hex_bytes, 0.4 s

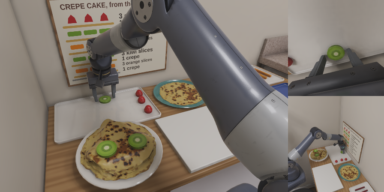R -165 414 653, -7 98 19, -93 0 -37, 62. Base. Camera 437, 0 53 85, 100 1 0

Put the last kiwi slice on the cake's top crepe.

80B7FF8248008008006EC800800800
